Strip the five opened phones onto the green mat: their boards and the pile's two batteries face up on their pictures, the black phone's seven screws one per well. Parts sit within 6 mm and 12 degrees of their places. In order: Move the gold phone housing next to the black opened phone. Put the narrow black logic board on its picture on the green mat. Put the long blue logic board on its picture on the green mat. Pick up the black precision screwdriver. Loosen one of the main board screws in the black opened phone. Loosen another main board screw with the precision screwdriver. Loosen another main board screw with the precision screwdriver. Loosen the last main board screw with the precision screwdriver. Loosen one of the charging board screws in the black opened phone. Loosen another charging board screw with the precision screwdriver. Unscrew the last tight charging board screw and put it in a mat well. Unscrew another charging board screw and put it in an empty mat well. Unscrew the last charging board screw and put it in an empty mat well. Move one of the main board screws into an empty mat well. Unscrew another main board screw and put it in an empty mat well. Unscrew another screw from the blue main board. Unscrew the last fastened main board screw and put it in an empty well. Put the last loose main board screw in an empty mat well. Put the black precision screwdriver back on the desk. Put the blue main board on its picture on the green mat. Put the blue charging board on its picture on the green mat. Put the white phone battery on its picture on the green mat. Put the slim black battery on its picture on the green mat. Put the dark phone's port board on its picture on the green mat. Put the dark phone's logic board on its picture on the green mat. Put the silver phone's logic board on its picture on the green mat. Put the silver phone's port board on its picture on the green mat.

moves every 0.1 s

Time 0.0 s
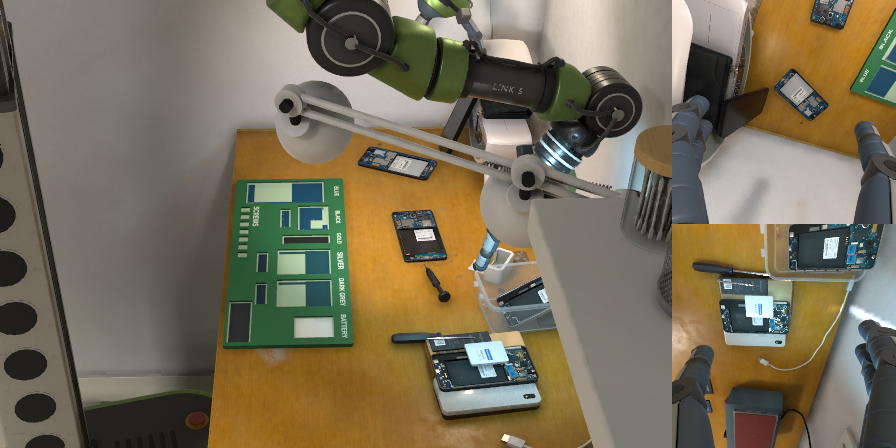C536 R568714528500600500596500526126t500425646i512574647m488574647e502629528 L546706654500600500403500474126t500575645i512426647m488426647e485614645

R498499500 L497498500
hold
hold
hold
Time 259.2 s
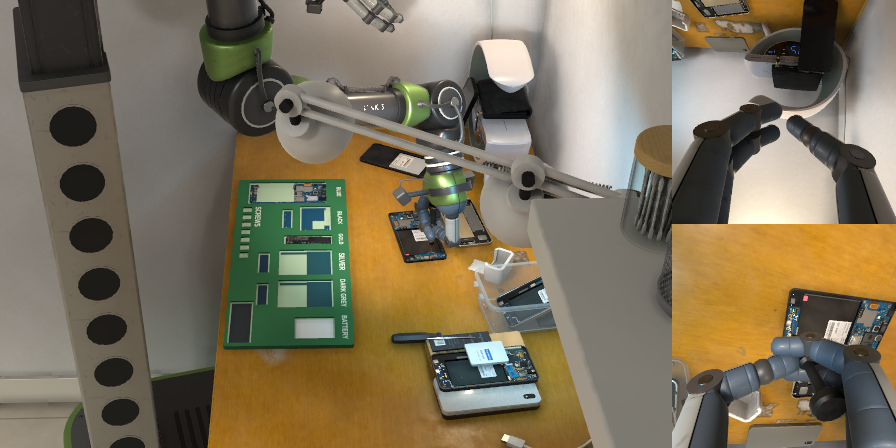C536 R541752586497598517472483594000t500504625i512499628m488504628e471663549 L524689662576564491508504600004t500511646i512490647m488490647e394654653

R490500498499576501500
R490499501499576501500
R490499502500576501500
R491499504500576500500
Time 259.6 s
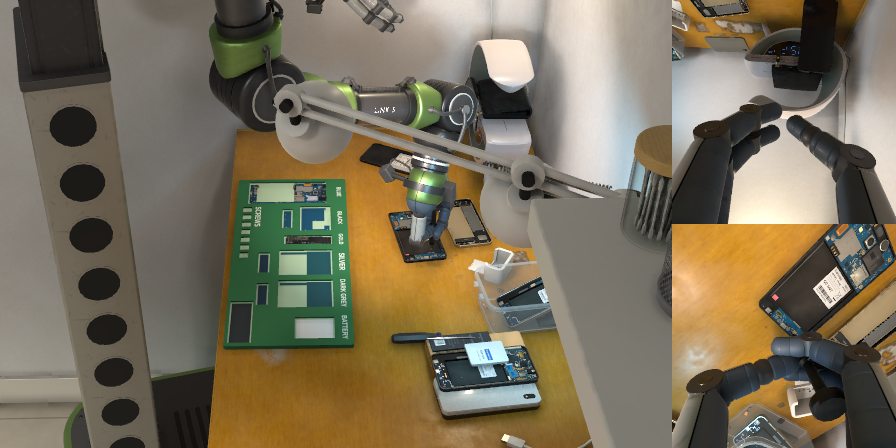C536 R539752587511599513556483581000t500504625i512499628m488504628e474662551 L525689662576564491508504600004t500511646i512490647m488490647e394654653

R493499506500576500500
R494500507500576500500
R496500508500576501500
R498500508500576501500
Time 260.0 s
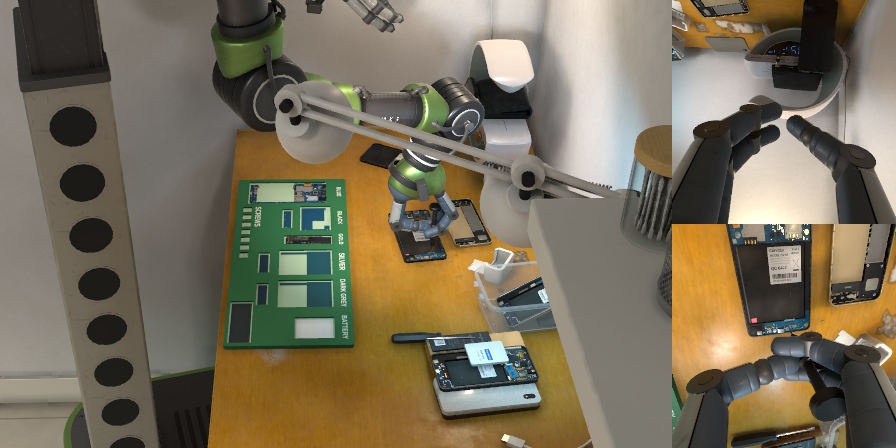C536 R537752589517599500598483507000t500504625i512499628m488504628e475662551 L524689662576564491508504600004t500511646i512490647m488490647e394654653

R500499508501576501500
R502499508501576500500
R503499507501576500500
R505499507500576500500
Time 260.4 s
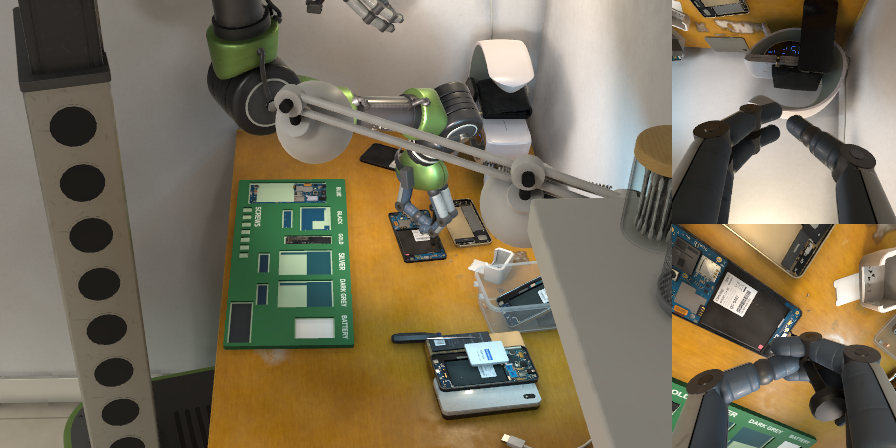C536 R538752592511599487567483428000t500504625i512499628m488504628e473663549 L525689662576564491508504600004t500511646i512490647m488490647e394654653

R506499504501577500500
R508499503501577500500
R508499501501576499500
R508500499500574499500
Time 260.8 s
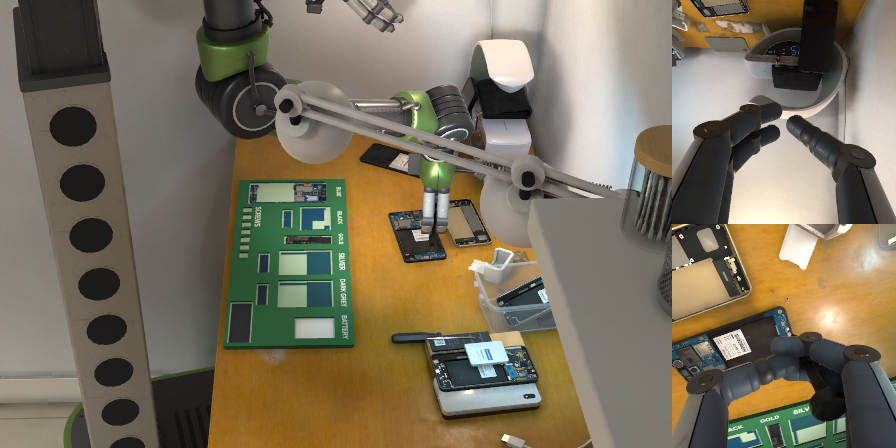C536 R541752592496598483485483403000t500504625i512499628m488504628e470663547 L524689662576564491508504600004t500511646i512490647m488490647e394654653

R508499498500570499500
R506499498501560499500
R503500498501539499500
R501501499
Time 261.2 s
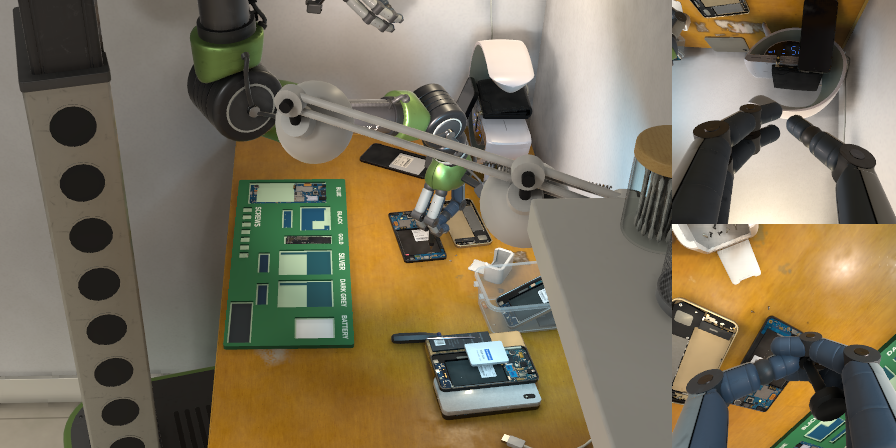C536 R543752592487599489430483430000t500504625i512499628m488504628e467663546 L524689662576564491508504600004t500511646i512490647m488490647e394654653

R500502500
R499502500
hold
hold
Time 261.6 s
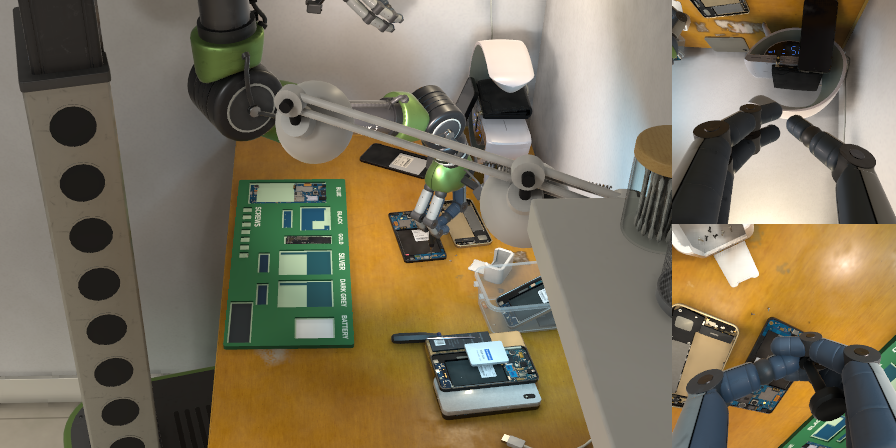C536 R543753592487599489429484432000t500504625i512499628m488504628e467663546 L524689662576564491508504600004t500511646i512490647m488490647e394654653

hold
hold
R499501500
R500502500
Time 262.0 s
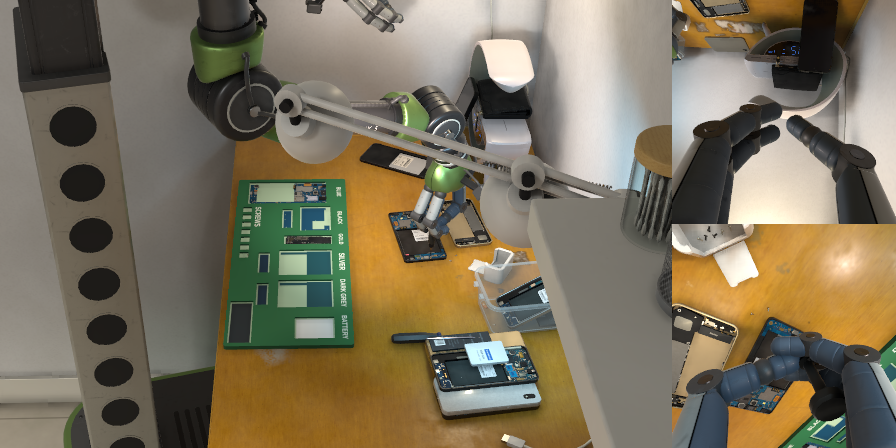C536 R543753592487599489429483432000t500504625i512499628m488504628e467663546 L524689662576564491508504600004t500511646i512490647m488490647e394654653

R500503500
hold
hold
hold
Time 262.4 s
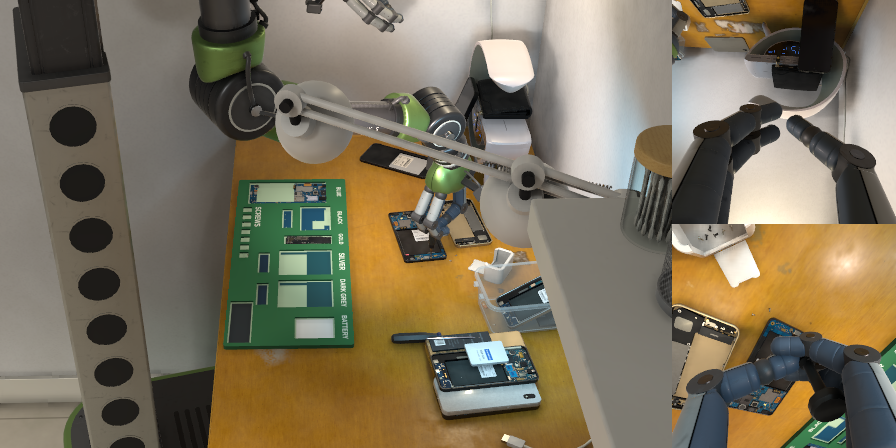C536 R543753592487599489429483432000t500504625i512499628m488504628e468663547 L524689662576564491508504600004t500511646i512490647m488490647e394654653

hold
R499501499
hold
hold
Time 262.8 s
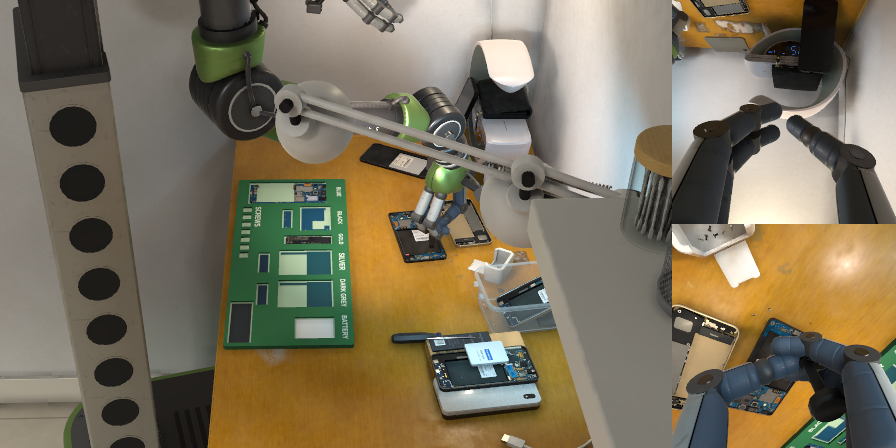C536 R543753592487599489429483432000t500504625i512499628m488504628e468663547 L524689662576564491508504600004t500511646i512490647m488490647e394654653

hold
hold
hold
R496501502500479500500
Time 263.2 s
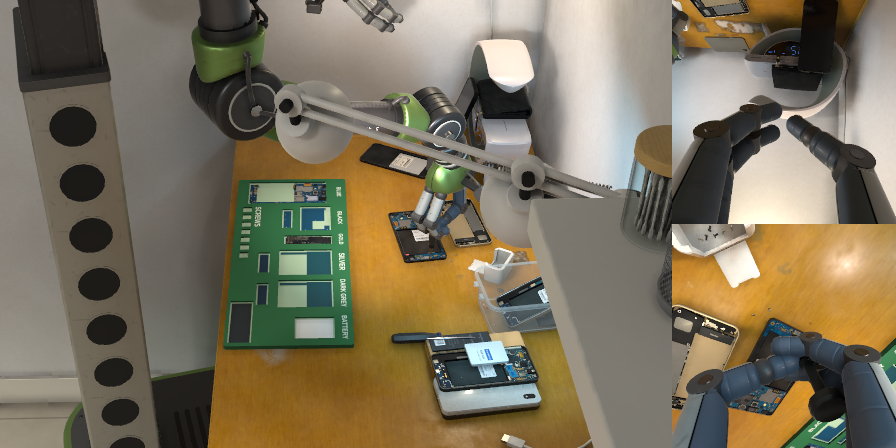C536 R543753592487599489429483431000t500504625i512499628m488504628e468663547 L524689662576564491508504600004t500511646i512490647m488490647e394654653

R494501504500459500500
R492501504500440500500
R491501503501431500500
R489501501501425500500
